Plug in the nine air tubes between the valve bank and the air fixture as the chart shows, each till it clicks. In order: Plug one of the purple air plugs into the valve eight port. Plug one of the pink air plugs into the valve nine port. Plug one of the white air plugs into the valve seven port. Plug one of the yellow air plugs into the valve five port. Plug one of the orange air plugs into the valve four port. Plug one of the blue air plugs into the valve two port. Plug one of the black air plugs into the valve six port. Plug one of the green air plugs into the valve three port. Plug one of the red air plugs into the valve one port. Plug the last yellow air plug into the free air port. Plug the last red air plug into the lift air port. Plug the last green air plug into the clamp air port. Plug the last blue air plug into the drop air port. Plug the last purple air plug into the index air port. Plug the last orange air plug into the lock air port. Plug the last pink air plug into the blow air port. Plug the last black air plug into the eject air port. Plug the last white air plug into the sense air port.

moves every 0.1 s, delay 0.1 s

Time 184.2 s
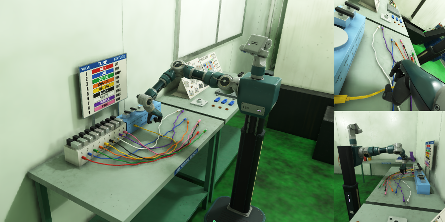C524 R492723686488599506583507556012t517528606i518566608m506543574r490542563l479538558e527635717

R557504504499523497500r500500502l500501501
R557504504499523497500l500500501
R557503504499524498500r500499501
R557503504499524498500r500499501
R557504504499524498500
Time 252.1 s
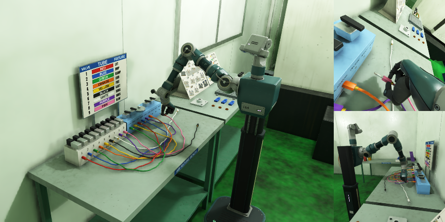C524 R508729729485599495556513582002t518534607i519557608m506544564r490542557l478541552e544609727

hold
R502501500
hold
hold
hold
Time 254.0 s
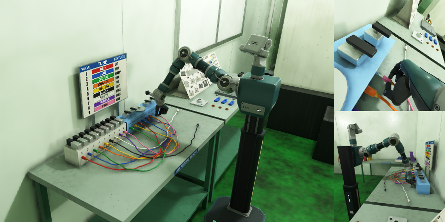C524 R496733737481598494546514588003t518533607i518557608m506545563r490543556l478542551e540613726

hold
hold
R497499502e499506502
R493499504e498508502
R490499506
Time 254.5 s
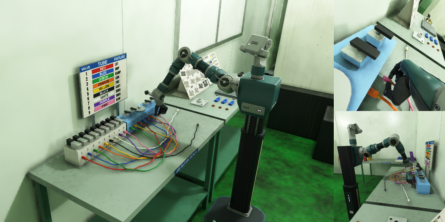C524 R494733737481598494546514588003t518534607i518557608m506545563r490543556l478542551e540614726

R488499507
R489500506
R488499506
R488500506
R490499505
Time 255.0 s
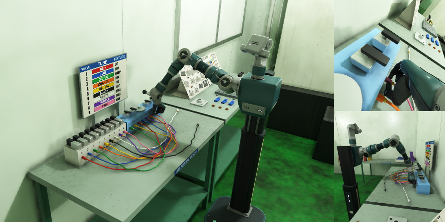C524 R490733740482598494546514588003t517534607i518557609m506545563r490543556l478542551e539617726

hold
hold
R497500501t504518489i504483488
R499500500
R501500499
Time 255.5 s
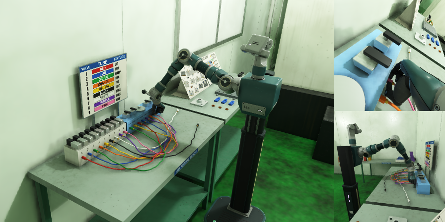C524 R490733740481598494546514588003t515534607i518557609m506545563r490543556l478542551e538617726

R503500497
hold
hold
Rt503514492i503487492
Rt501505498i501495498
Rt500499500i500501500
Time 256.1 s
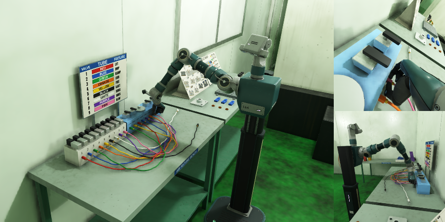C524 R490733740481598494546514588003t516534607i518557608m506545563r490543556l478542551e539616726

R502498498
R507493496t500498500i500502500
R512487493500502500500t500497501i500502500
R520479488500508499500t500494500i499507499m500499502r500499501l500499501
R528476485500516498500t500496499m500499505r500499502l500500503
R538481484500522497500t501498499m500500506r500498506l500499504e511488504
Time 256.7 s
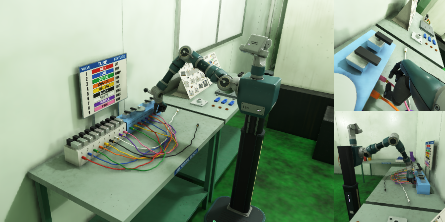C524 R495728737481598495550514586009t516530607i518561608m506545563r490543556l478542551e542611727

R546489484500526497500m500500506r500499504e510492505
R551497485500528496500m500500505l501498504e508494504
R554502487500528496500m500499505r500498503e507495503
R555505488499528496500r500498503l501499503
R555505488499528496500r500499503
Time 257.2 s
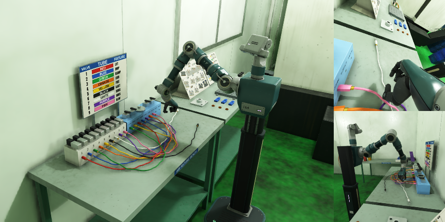C524 R518723730486599504583510555013t517528606i517566608m506544572r490540562l478539557e548605728

R555505488500528496500l500500502
R555505488500528496500r500501501
R554506488500528497500r500501501e509499507
R552508489499527497500r500501501
R547513490499525497500
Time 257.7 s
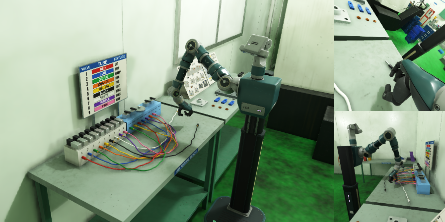C524 R546725723495599509600504509013t517528606i517566608m506544574r490540565l478539560e552602730

R539516492500521497500
R528514494500516498500
R518510495500511498500
R510505497
R504502498500502500500
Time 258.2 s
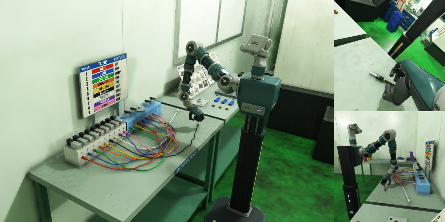C524 R564732719502600509597500475013t517528606i517566608m506544574r490540566l478539560e553605732

R501500499
hold
R501500500
R503505503499498500500
R505512505499496500500
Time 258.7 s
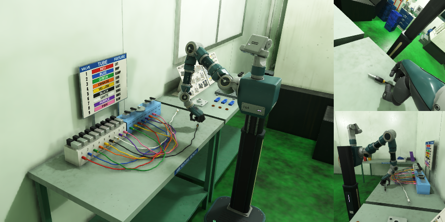C524 R565732719502600509596500473013t517528606i517566608m506544574r490540566l478539560e552605732

R505517507500496500500
R505520506500496500500
R504518503
R502513500e493515501
R501507499
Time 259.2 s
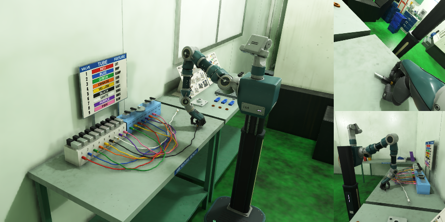C524 R568741722502600508598500479013t517528606i517566608m506544574r490540566l478539560e547612732

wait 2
R500499499
Rt500503500i500497500
Rt500505500i500495500
hold
Ri501495500
